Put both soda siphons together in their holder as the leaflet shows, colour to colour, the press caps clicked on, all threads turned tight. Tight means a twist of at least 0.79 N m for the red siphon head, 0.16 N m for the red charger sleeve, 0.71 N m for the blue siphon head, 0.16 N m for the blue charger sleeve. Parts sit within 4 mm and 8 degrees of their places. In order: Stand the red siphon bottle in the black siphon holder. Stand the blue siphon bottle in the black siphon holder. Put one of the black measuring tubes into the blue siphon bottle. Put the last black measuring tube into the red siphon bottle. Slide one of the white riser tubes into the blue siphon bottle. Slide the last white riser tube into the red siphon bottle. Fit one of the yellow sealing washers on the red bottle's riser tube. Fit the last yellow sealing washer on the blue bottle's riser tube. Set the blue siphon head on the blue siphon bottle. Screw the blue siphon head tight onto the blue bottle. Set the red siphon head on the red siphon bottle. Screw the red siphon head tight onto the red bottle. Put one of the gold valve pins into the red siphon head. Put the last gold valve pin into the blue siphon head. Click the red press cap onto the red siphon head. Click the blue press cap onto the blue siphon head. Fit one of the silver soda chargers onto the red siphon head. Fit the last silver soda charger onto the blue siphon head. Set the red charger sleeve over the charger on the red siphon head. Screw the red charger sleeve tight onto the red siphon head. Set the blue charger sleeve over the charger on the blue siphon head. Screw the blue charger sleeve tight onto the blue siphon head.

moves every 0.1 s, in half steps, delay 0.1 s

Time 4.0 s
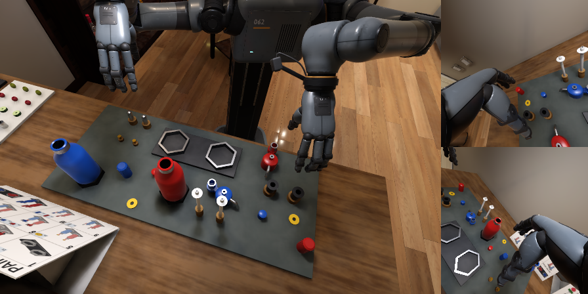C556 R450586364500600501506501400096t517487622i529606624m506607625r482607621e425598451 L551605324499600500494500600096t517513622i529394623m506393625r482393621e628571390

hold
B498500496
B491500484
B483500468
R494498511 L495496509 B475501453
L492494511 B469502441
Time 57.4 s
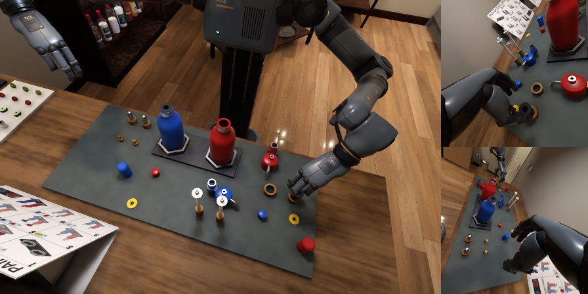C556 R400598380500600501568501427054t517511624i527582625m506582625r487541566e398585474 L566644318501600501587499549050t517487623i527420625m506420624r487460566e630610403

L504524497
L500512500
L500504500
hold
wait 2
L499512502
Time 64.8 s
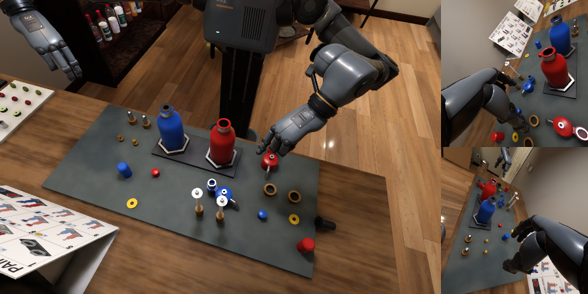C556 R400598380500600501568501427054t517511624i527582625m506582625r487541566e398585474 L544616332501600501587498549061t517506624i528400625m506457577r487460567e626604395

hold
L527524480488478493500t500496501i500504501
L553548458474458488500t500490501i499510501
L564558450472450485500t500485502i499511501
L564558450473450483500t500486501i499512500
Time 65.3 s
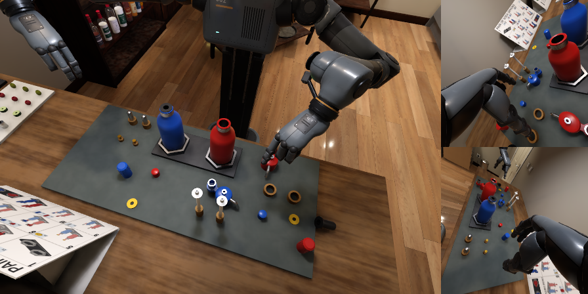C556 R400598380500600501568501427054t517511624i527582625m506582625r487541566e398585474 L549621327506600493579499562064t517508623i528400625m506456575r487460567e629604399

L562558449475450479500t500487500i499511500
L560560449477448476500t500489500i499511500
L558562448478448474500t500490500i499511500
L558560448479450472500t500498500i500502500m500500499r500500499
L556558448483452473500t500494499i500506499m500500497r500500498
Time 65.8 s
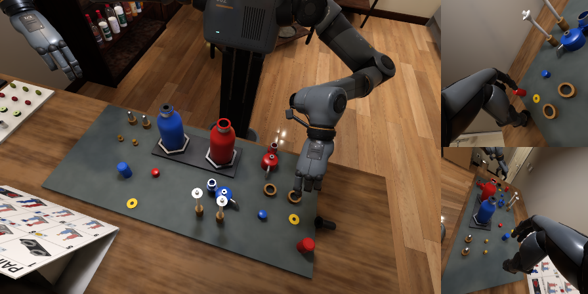C556 R400598380500600501568501427054t517511624i527582625m506582625r487541566e398585474 L567637313533592480542505591035t517489624i527418625m506456575r487460567e629609402

L552556451488456473500t500499500i500503500m500501500r500499500
L545550456489460474500t500498500m500500501r500500501
L539544462492466477500i500503500r500500501
L533538468495476484500t500494499i500507499m500500499r500500499
L530532475497484489500t500499500i500499500m500500501r500499500
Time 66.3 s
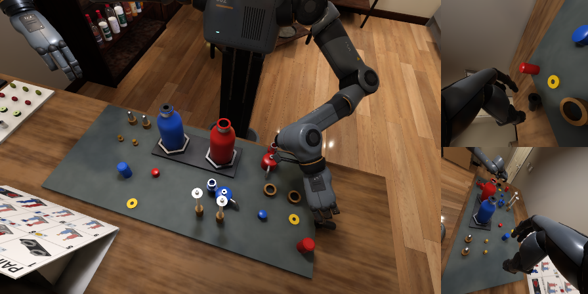C556 R400598380500600501568501427054t517511624i527582625m506582625r487541566e398585474 L582651300561579489504510599028t517485624i526424625m506456575r487460567e616617393

L524524481i500497500m500500501r500500501
L519518485m500500501r500500501
Li500499500
L503502499
L500500500
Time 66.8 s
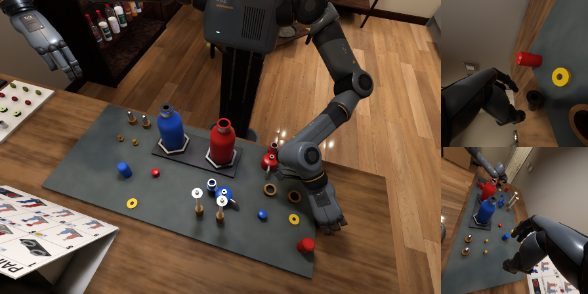C556 R400598380500600501568501427054t517511624i527582625m506582625r487541566e398585474 L587656296564576492500511599028t517484624i526423625m506456575r487460567e614618393

hold
hold
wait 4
L497518501
L496538500501498498500
L496542500
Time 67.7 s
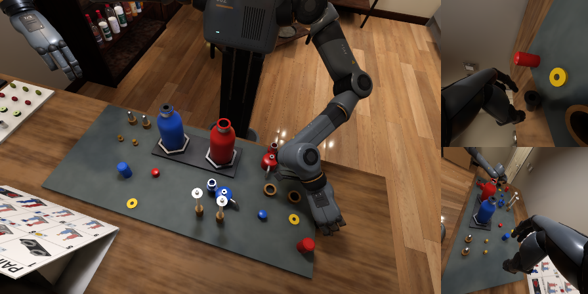C556 R400598380500600501568501427054t517511624i527582625m506582625r487541566e398585474 L587660296565576492499511599028t517484624i526423625m506456575r487460567e613619393

L498532499
L499524502
L501516503
L502508501
hold
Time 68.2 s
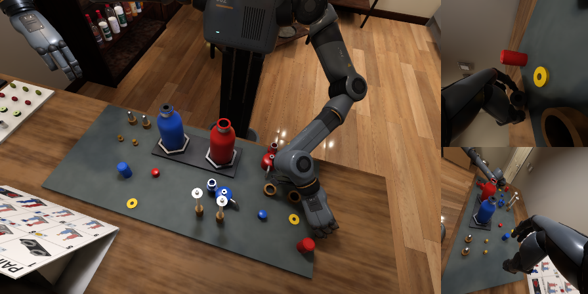C556 R400598380500600501568501427054t517511624i527582625m506582625r487541566e398585474 L586666296565576492499511599028t517484624i526423625m506456575r487460567e611621393

hold
Lt500497500i500502500
Lt500495500i500505500
Lt500495500
Lt500495500i500505500
Lt500496500i500504500
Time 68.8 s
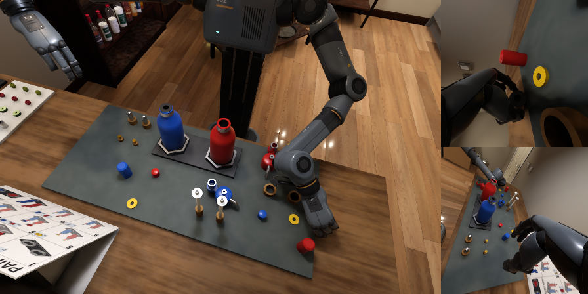C556 R400598380500600501568501427054t517511624i527582625m506582625r487541566e398585474 L586666296565576492499511599021t517480624i526427625m506456575r487460567e611621393

Lt500496500i500504500
Lt500496500i500504500
Lt500495500i500504500
Lt500495500i500504500
Lt500495500i500504500
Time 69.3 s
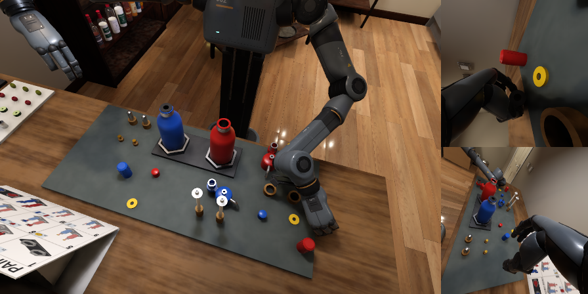C556 R400598380500600501568501427054t517511624i527582625m506582625r487541566e398585474 L586666296565576492499511599012t517474624i525434625m506456575r487460567e611621393

Lt500499500i500501500
Lt500494498i499507498m500500498r500500499
Lt501488496i499512496m500500497r500500497
Lt502484495i499515495m500500497
Lm500500497r500500497
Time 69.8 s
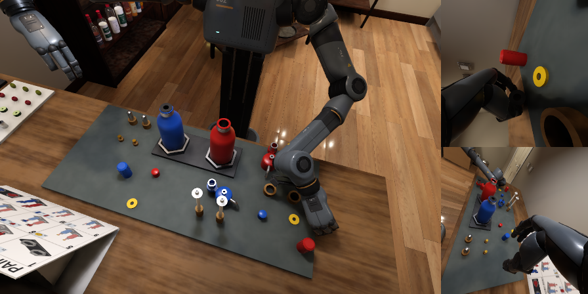C556 R400598380500600501568501427054t517511624i527582625m506582625r487541566e398585474 L586666296565576492499511599009t516471623i525435625m506456573r487459565e611621393

Li499515495m500500497r500500497
Lm500500497r500500497
Lm500500497r500500497
hold
L500498500m500500497r500500497
L500488500
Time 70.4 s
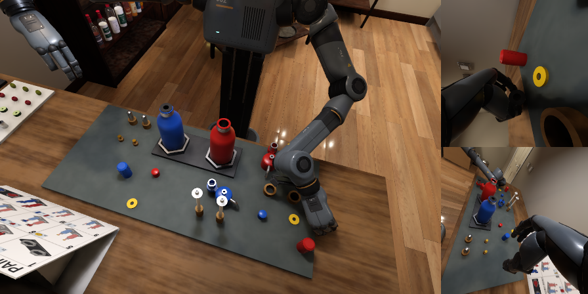C556 R400598380500600501568501427054t517511624i527582625m506582625r487541566e398585474 L586666296565576492499511599008t516471623i525435625m506456568r487459560e611621393

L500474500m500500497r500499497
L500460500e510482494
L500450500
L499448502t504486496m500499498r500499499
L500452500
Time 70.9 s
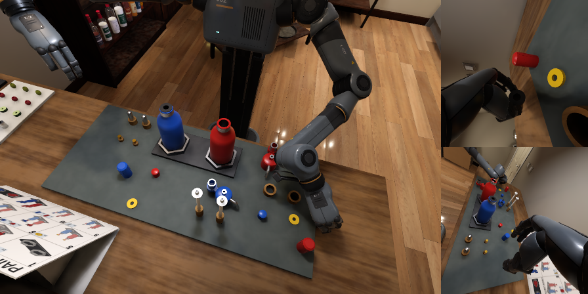C556 R400598380500600501568501427054t517511624i527582625m506582625r487541566e398585474 L586657296565576492499511599008t516471623i525435625m506456565r487458557e613618392

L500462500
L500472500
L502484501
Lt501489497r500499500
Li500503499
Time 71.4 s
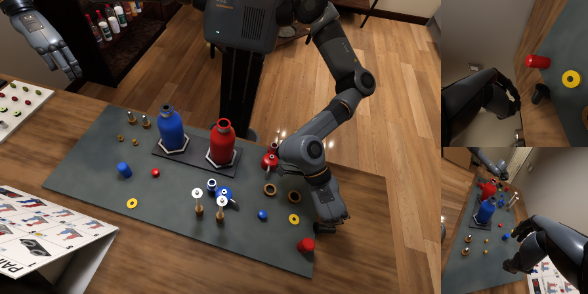C556 R400598380500600501568501427054t517511624i527582625m506582625r487541566e398585474 L586649296565576492499511599000t519460620i524448621m506455563r486457556e614616392

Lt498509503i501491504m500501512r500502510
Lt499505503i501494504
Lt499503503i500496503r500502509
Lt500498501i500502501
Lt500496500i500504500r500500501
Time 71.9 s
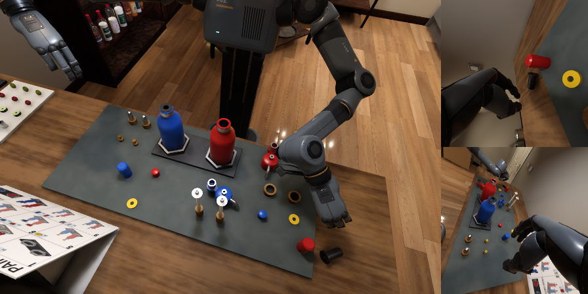C556 R400598380500600501568501427054t517511624i527582625m506582625r487541566e398585474 L586649296565576492499511599000t517464624i524442625m506456575r487460567e614616392

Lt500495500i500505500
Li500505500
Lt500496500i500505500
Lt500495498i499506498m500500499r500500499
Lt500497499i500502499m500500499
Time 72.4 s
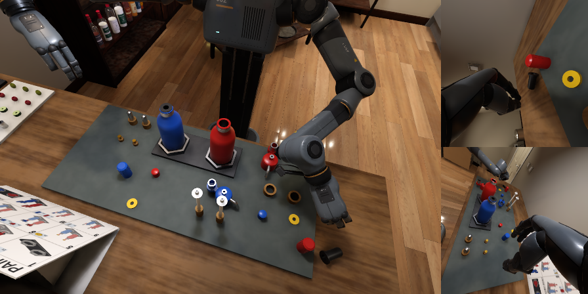C556 R400598380500600501568501427054t517511624i527582625m506582625r487541566e398585474 L586649296565576492499511599000t517460624i524447626m506456575r487460567e614616392

Lt500509502i501491502m500499511
Lt499528503i503468503m500489531
Lt501540502i505453500m500461547r500500501
Lt501537499m500441537
Lt501529496m500448518
